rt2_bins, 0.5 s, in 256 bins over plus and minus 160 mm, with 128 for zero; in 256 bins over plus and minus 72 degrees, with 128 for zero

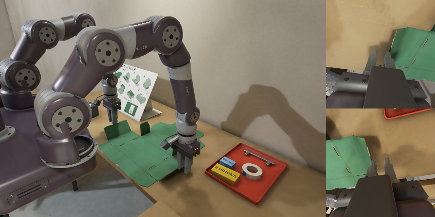R 423 -260 868, 1 -1 -100, -1 -100 1, 23. L 430 239 868, 1 1 -100, -2 -100 -1, 23. Base. Camera -84 -652 1396, 64 65 -41, 72 -70 2

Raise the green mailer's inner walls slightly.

0 122 99 135 128 128 128 190 123 157 134 128 128 128 190 128 128 128
